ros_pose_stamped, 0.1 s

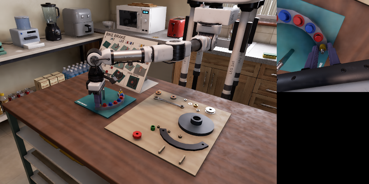R 878 -257 43, 0 1 -100, 86 50 0, 24. Base. Camera 1441 361 536, -73 -51 -46, -58 81 2
pose: {position: {x: 0.8784, y: -0.2570, z: 0.0427}, orientation: {x: -0.498, y: -0.867, z: -0.002, w: 0.003}}
gripper: {position: 0.0245}
base: {forward: 0.0000, left: 0.0000, turn_left: 0.000}

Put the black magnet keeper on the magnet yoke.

pose: {position: {x: 0.8784, y: -0.2570, z: 0.0562}, orientation: {x: -0.498, y: -0.867, z: -0.002, w: 0.003}}
